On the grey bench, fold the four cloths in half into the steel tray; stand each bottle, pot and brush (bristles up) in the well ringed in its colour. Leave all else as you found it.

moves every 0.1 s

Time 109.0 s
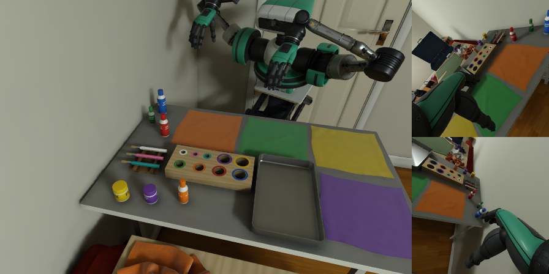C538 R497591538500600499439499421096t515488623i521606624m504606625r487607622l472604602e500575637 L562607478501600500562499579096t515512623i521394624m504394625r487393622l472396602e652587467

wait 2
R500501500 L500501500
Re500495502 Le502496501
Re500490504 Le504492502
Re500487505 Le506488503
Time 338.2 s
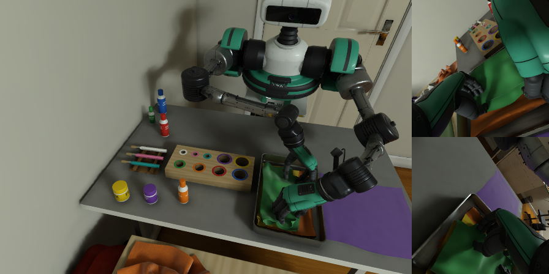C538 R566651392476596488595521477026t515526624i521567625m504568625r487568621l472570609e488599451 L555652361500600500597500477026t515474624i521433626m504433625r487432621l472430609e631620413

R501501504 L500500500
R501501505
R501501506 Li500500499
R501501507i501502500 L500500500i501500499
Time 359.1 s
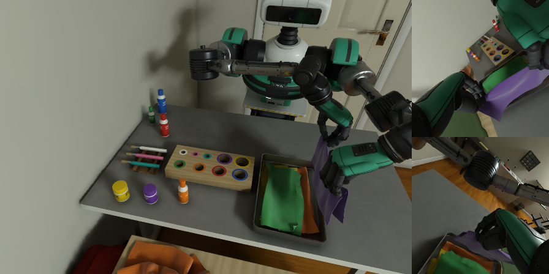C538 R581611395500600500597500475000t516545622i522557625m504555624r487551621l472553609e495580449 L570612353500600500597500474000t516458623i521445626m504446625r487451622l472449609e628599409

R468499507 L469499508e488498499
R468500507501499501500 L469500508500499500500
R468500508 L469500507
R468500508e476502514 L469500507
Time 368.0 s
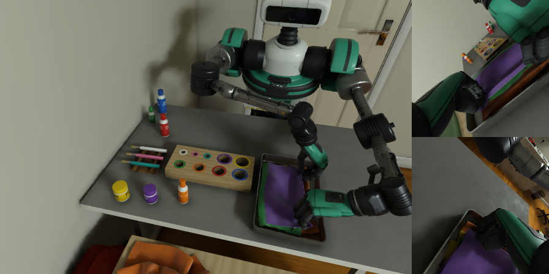C538 R575647397478597506594522475000t516545622i522557625m504555624r487551621l472553609e495592447 L563648354478597506590523463000t515458623i521445626m504446625r487451622l472449609e629620413

R501500500499500497500 L502500500500498497500
R501500500499499497500 L501500500499499496500
R500500500500499497500 L501500500499499496500
R500500500500500497500 L501499500500498497500
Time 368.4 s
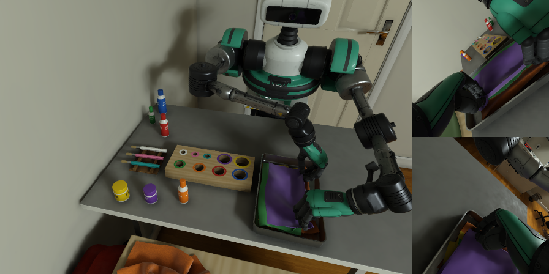C538 R575648397483598505595518476000t516545622i522557625m504555624r487551621l472553609e494593448 L564648354483598505592518465000t515458623i521445626m504446625r487451622l472449609e629620413

R501500500499500497500 L501499500500498497500
R501500500499500497500 L501500500499499497500
R501500500499500497500 L501500500499499497500
R500500500499500497500 L501500500499498497500
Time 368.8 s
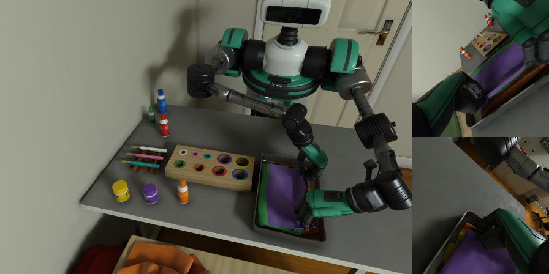C538 R575648396486599503596514475000t516545622i522557625m504555624r487551621l472553609e492595449 L564648354486599504593514467000t515458623i521445626m504446625r487451622l472449609e630619413

hold
R501499501500500498500 L501499500500499498500
R501499501500500498500m501496499 L501500500500499498500
hold
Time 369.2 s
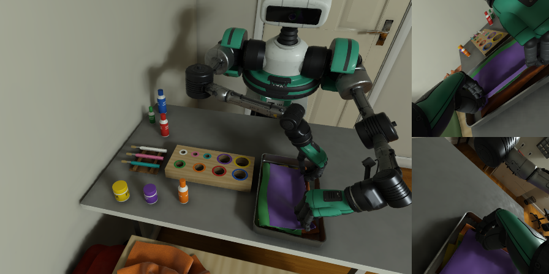C538 R576648396489599503596511475000t516545622i522557625m504555624r487551621l472553609e491596449 L565648354489599503594511468000t515458623i521445626m504446625r487451622l472449609e630619413

R500500500
Rl500499500
Rt501513494
hold
Rt501513495m500497498
Rt501507497i499493497m500500499r500503500l500503500 Lt501491496i500507497m500500499r500496500l500496501
Rt500495500i499500499m500505500r500508500l501506500 Lt500504500i500497499m500494500r500489501l499490501
